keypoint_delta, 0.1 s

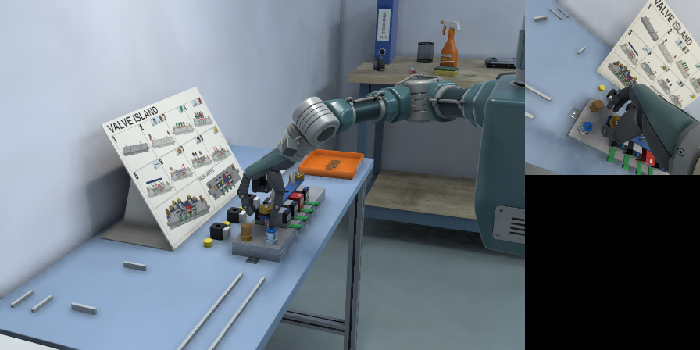R -6 466 1076, -1 100 0, -93 -1 36, 35, tips 16 21 125, 24 71 126, 6 71 125, -10 40 66, -22 39 59. Base. Camera 556, 0 34 94, 100 1 0

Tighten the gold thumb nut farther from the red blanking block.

R518500509496499502504499499t500501500i500500500m500500500r500501499l500500500
